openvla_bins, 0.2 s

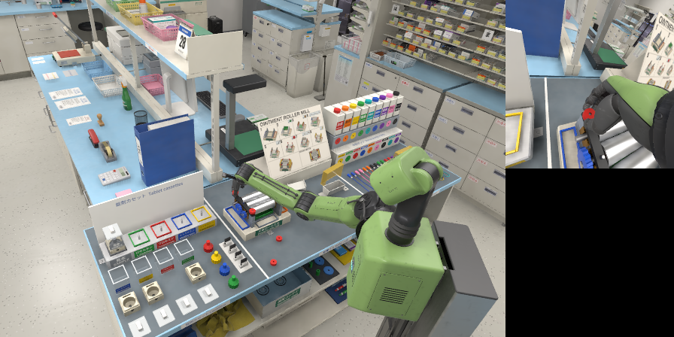R -82 107 1674, -24 78 58, 8 -58 81, 17, tips 11 31 123, 25 60 125, 5 65 126, -10 43 56. Base. Camera 1209, 5 -81 -58

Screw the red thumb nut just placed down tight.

128 128 128 128 128 128 43 119 112 133 130 136 131 127 138 132 128 128 128 128 128 128
